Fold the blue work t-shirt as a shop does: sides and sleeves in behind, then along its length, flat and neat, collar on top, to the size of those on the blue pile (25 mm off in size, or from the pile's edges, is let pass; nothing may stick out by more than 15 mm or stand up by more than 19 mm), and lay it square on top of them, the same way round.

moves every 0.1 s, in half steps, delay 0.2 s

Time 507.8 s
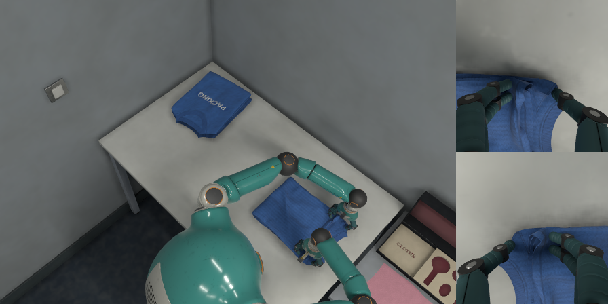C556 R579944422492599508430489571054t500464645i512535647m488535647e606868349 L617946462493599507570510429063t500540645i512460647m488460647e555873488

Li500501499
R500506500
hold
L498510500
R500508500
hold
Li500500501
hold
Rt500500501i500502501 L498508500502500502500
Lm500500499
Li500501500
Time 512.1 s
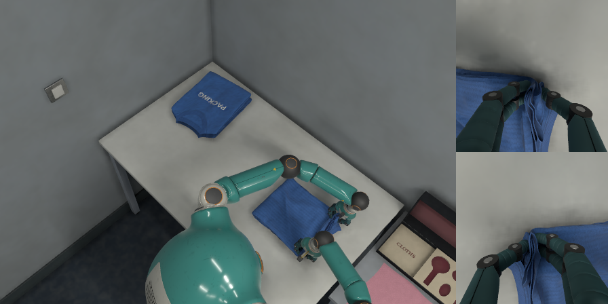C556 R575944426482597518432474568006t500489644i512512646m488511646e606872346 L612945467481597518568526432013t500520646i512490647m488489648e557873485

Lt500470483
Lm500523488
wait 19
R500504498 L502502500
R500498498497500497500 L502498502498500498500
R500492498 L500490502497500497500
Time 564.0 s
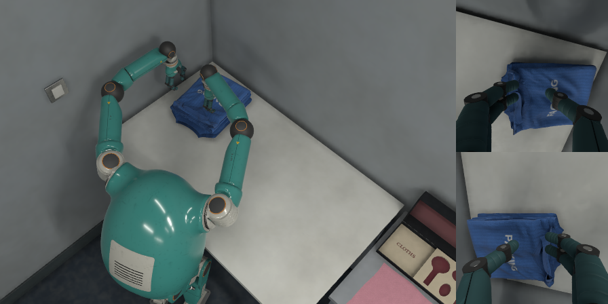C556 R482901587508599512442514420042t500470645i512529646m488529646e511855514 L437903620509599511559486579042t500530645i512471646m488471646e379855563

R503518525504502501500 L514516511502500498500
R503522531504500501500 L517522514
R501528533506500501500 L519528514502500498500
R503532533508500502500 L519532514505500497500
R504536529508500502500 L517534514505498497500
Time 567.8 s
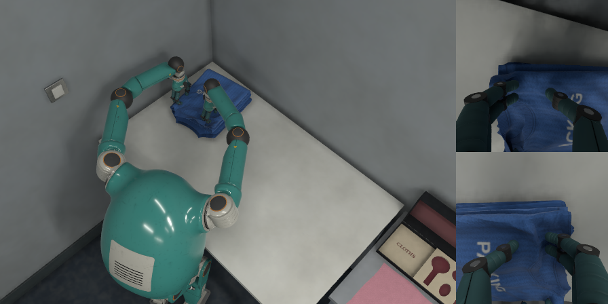C556 R477929592495599511440506420042t500470645i512529646m488529646e508871516 L440929619504600504559495581042t500530645i512471646m488471646e386867564

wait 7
R499502496 L500494498
R495502493 L498488498
R494502489498500502500 L498482498
R491500486 L499478496502500500500
R489502485497500503500 L497470495
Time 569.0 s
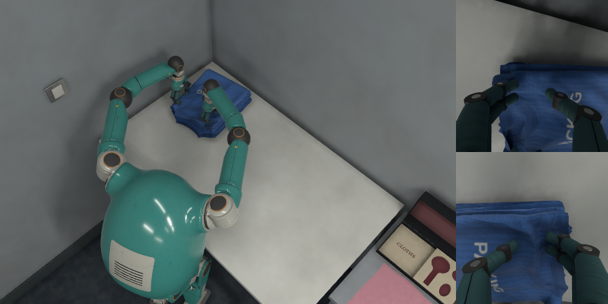C556 R476929591495599511440505420042t500470645i512529646m488529646e509871516 L440927619503600504559495580042t500530645i512471646m488471646e385867564

R487502485495500503500 L497466495502502498500
R489502485 L497466495
R489500485 L497466495502500498500
R493500486 L497466495
R492502488498498502500 L497466495
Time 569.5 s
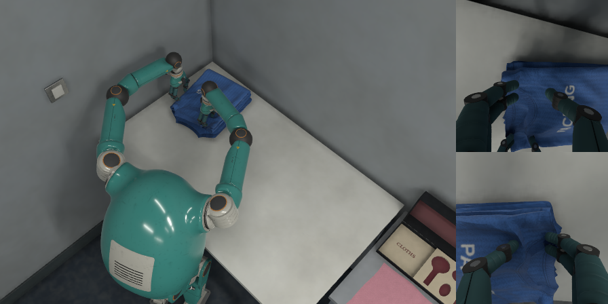C556 R473929587493599508440502420042t500470645i512529646m488529646e511872516 L439920617504600506560493580042t500530645i512471646m488471646e382863564

R492502490 L497466495500500498500
R492502490 L497466497502500498500
R494500490 L497468497
R495500493 L498474498
R497500495 L498480498500500498500
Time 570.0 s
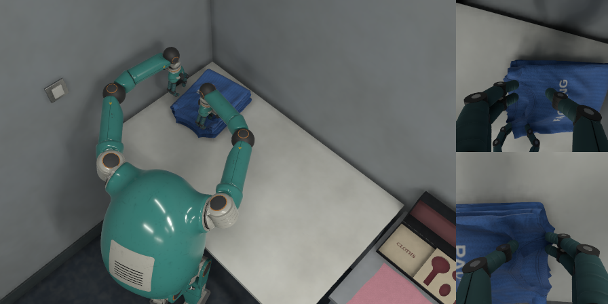C556 R471929584492599507441501420042t500470645i512529646m488529646e513872515 L439910616505600508559491580042t500530645i512471646m488471646e380858563

R497502497 L500486498
R498500500500500502500 L500494500
hold
L500500500
hold
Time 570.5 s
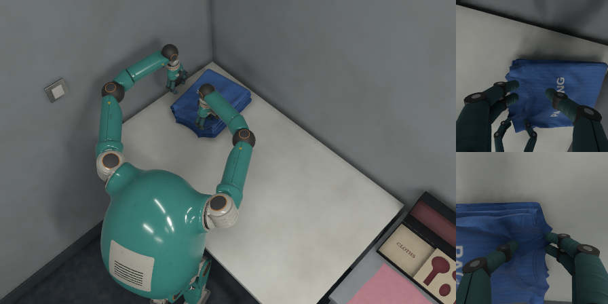C556 R470929583491599507441500419042t500470645i512529646m488529646e514872515 L438905616506599508559490580042t500530645i512471646m488471646e379856563

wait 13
R498494500
R498486498500502498500e500484500
R498476498
R498468498503500497500
R496462499503500497500
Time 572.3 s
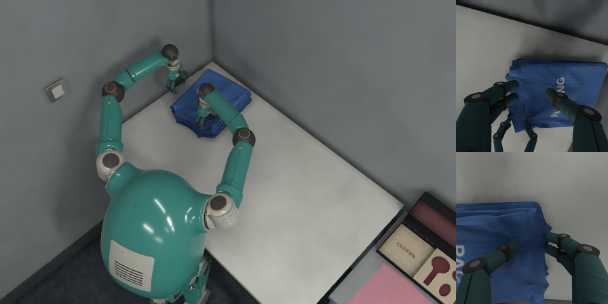C556 R470928583492599507440501420042t500470645i512529646m488529646e514871515 L438905616506599508559490580042t500530645i512471646m488471646e379856563

R500460500503502497500
R506458499503500497500
R510458500503500495500
R516460501503500495500
R520462502503500495500
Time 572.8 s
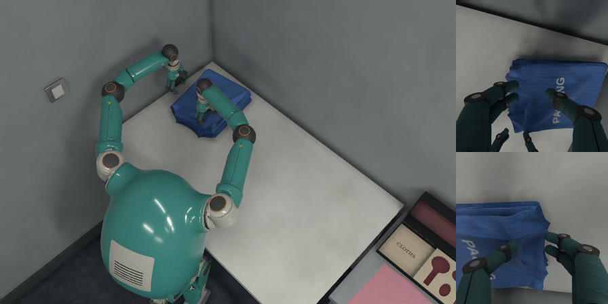C556 R470919582495599509440504420042t500470645i512529646m488529646e514865515 L438905616506599508559490580042t500530645i512471646m488471646e379856563

R526464502503502495500
R530464502505502495500
R530468502503500495500e514478491
R528474502503500497500e511480494
R524480501503500497500e511486494
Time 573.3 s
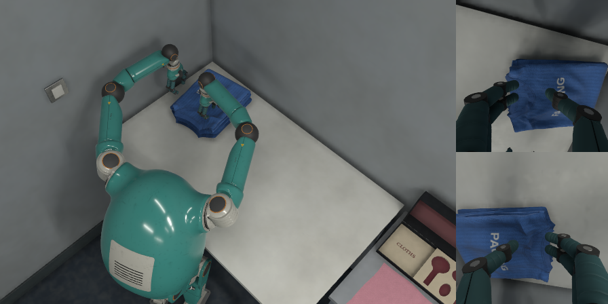C556 R476907583500599513439511421042t500470645i512529646m488529646e517859513 L438905616506599508559490580042t500530645i512471646m488471646e379856563

R518488502e507490495
R510496500
hold
hold
hold
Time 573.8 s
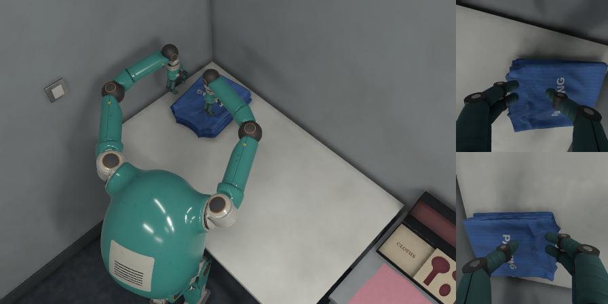C556 R482902583503599515440514421042t500470645i512529646m488529646e519855512 L438905616506599508559490580042t500530645i512471646m488471646e379856563

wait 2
R500504508 L500502500502500500500
R501508515502500498500 L498506498502500498500
R502512521 L497512497503500497500
R502516527504500499500 L499514496505500497500
R501522531504500499500 L497518495505500497500
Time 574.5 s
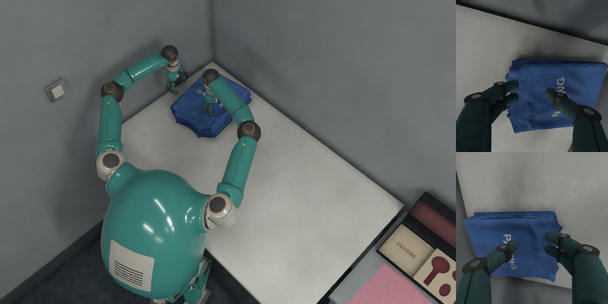C556 R482904585503599516440515421042t500470645i512529646m488529646e518856512 L438906616507599509559488580042t500530645i512471646m488471646e378856563

R503524531505500497500 L497522495505500497500
R502526529507500497500 L497524497505500495500
R503526525507500497500 L497526497507500495500
R502528521507500497500 L497528497507500495500
R500530518507502497500 L497526495505500495500e482502498
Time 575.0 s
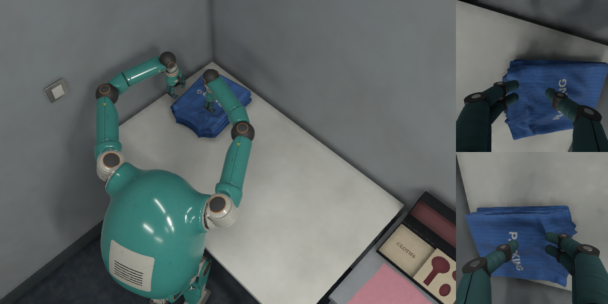C556 R483910594505598520440519422042t500470645i512529646m488529646e512860515 L438912615511598514559482579042t500530645i512471646m488471646e372859562

R499532514506500499500 L497526495505500495500
R500530510506500499500 L497526497505500495500
R501530504504500499500 L497530497505500497500
R500534502502500498500 L496530499
R502536498502500498500 L496532501502500498500
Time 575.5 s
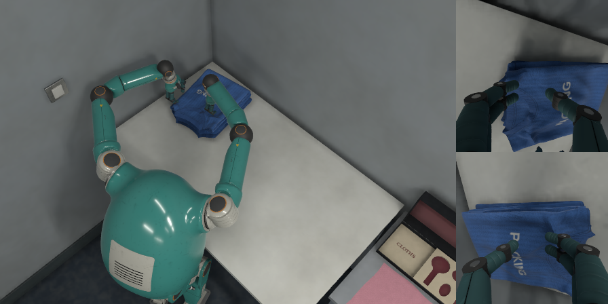C556 R483918598507596525440524424042t500470645i512529646m488529646e511864516 L437919614515597520558476578042t500530645i512471646m488471646e366861562

R499536496 L495532505
R499532494 L491530504
R497524493e507504497 L491526504
R497518493 L493518505
R497512493 L493512505
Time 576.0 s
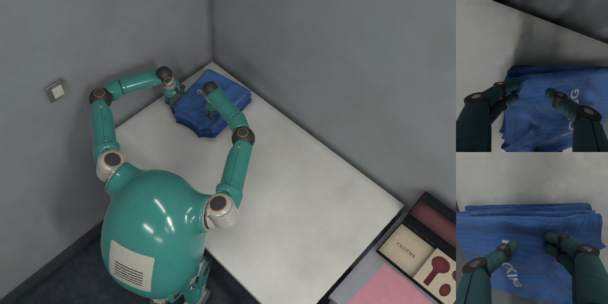C556 R483928597508596527441526424042t500470645i512529646m488529646e513870515 L435928614515597521558474577042t500530645i512471646m488471646e364864561

R499508496
hold
L500500500
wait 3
L500502500
R498502500 L500502502
L498504502
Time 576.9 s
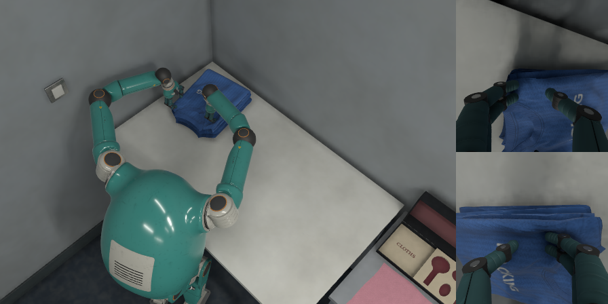C556 R483930596507596527441526424042t500470645i512529646m488529646e514870515 L434930615515597521558474577042t500530645i512471646m488471646e364866561

R500504498 L498504502
R500502498 L498502502
L498502502
R498500500 L498502502
R498502500 L498504502
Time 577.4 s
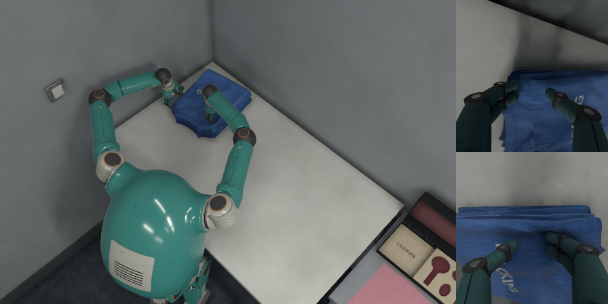C556 R482930596508596527441526424042t500470645i512529646m488529646e514870515 L433931615515597521558474577042t500530645i512471646m488471646e363866561

Ri500501501
R500504500 L500502502
L500502502
L500504500
R500502500 L500504500
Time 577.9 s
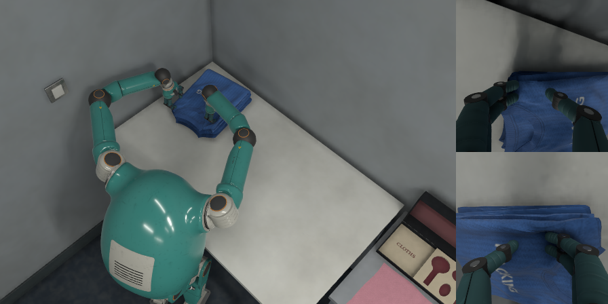C556 R482931596508596527441526424042t500470645i512529647m488529646e514870515 L433931616515597521558474577042t500530645i512471646m488471646e363866561

hold
L500502500
Ri500502500
Li500500501m500500501
hold
hold
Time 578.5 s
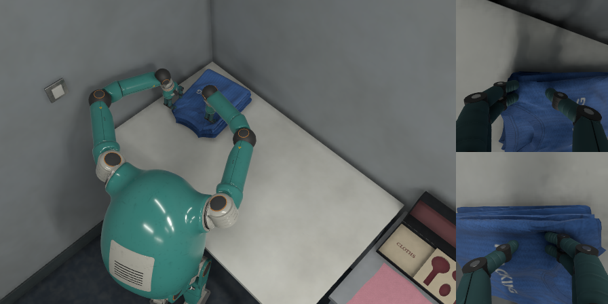C556 R482931596507596527441526424042t500470645i512528647m488529646e514871515 L433932616515597521558474577042t500530645i512471647m488471647e363867561

hold
Ri500502500
R498496500 L500496500
R498490500 L500490500
R500482500 L500482500m500501500
R502476500 L500476500
R502472500i500499500 L500472500m500500499
R500470500i500499500 L500468500
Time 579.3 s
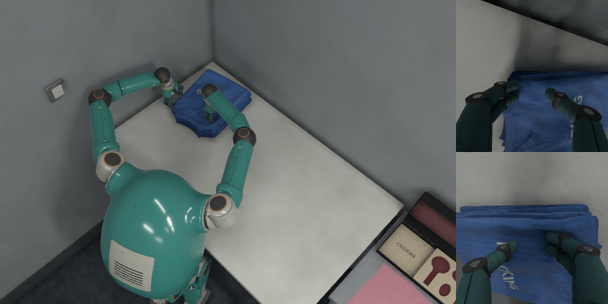C556 R482928596507596527441526424042t500470645i512530646m488529646e514870515 L433929616515597521558474577042t500530645i512471647m488471647e363866561

R500470500 L500468500498500502500
R502472500498500502500 L500472500
R502482500 L502482500
hold
hold
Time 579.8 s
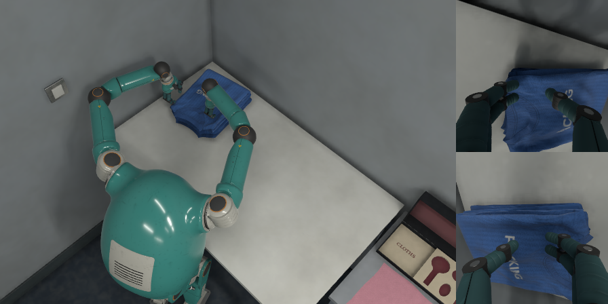C556 R482920596507596526440525424042t500470645i512529646m488529646e514866515 L433921616515597520558475577042t500530645i512471647m488471646e364863561

hold
hold
hold
L500502500
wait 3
R501488496t500491500i500509500m500509500 L500486498498498502500t500509500i500491499m500491500
R504474493498500502500t500483500i500517500m500518500 L500472498495498503500t500517500i500483499m500483500
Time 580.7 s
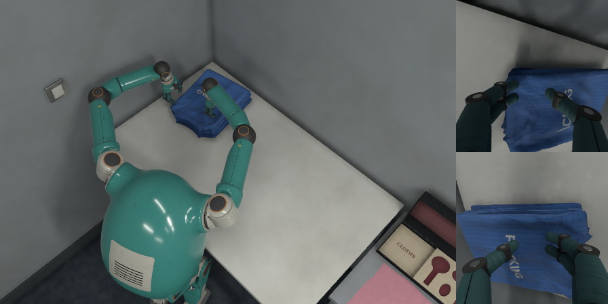C556 R482920596507596526440525423042t500470645i512529646m488529646e514865515 L433921616515597520558475578042t500530645i512471647m488471646e364862561

R506468491t500476500i500524500m500525500 L502466500495500503500t500524500i500476499m500476500
R506472489497500503500t500476500i500527500m500527500 L502470500495500503500t500525500i500473500m500473500
R507474485t500472499i500523500m500523500 L502470500495500503500t500527500i500473500m500475500
R510474484497500503500t500480500i500518500m500518500 L504470501495500503500t500518501i500482501m500482501
R510472482495500503500t500489500i500513499m500513499 L504470501495500505500i500488500m500488500
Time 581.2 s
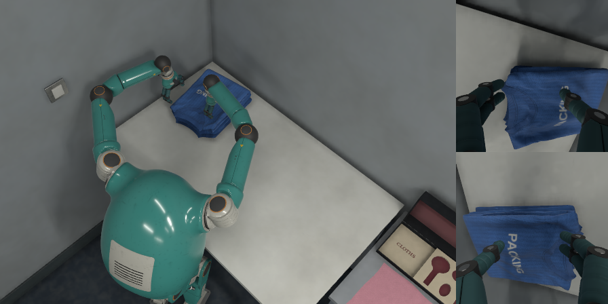C556 R484913593505597524440522423097t500443646i512557647m488557647e516862514 L433914616512598517558480579098t500558646i512443647m488443647e366860561

R510474482t500495500 L504472501495500505500t500507499i500494500m500493500
R510476482498500502500 L504474501495500503500t500504499
R510480482498500502500 L504478501496500501500
R507486487498500502500 L504484501498500502500
R506492491498500502500e507488495 L500490500
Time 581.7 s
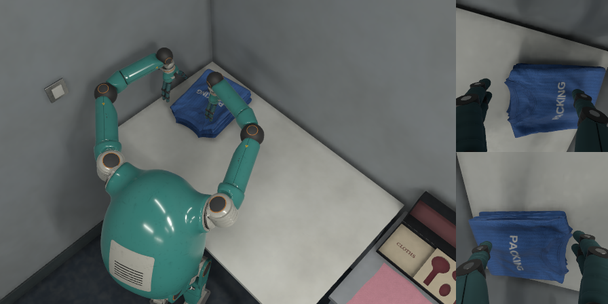C556 R486906588503598521440519422126t500425646i512573646m488573646e521859512 L434906616509599512558485580126t500575646i512426647m488425647e371857562

R501496494
R500498498
hold
hold
R495500495500504500500
